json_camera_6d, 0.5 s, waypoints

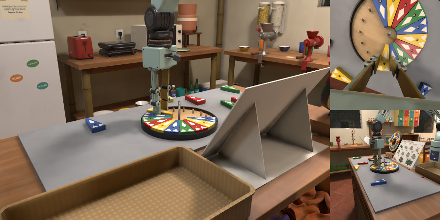R -18 -16 1108, 1 94 34, -58 28 -76, 39. Base. Camera 431, -1 -94 -34
{"arm": {"position": [-0.018, -0.016, 1.108], "rotation": [0.814, 0.191, -0.549, -0.581, 0.279, -0.764], "gripper": 0.039}, "base": [0.000, 0.000, 0.000]}

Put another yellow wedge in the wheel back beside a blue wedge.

{"arm": {"position": [-0.018, -0.015, 1.108], "rotation": [0.819, 0.192, -0.541, -0.574, 0.281, -0.769], "gripper": 0.062}, "base": [0.000, 0.000, 0.000]}
